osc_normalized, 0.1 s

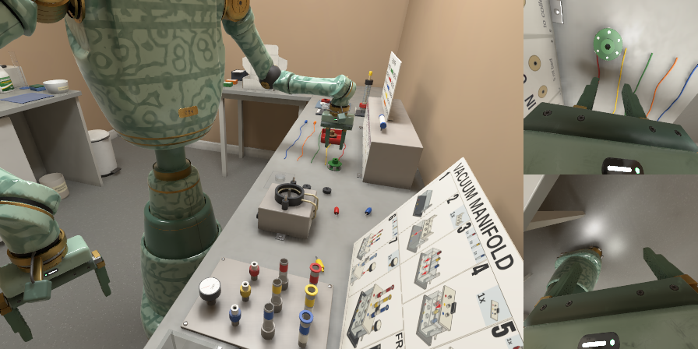R 375 -407 837, 0 0 -100, 0 -100 0, 110. L 320 500 866, 0 1 -100, -91 -41 -1, 42. Base. Camera 831 -400 1282, -62 62 -48, 70 71 2

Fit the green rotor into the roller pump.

[0.000, 0.000, 0.000, 0.000, 0.000, 0.000, -1.00, 0.052, -0.076, -0.010, 0.000, 0.000, 0.000, 0.23, 0.000, 0.000, 0.000]
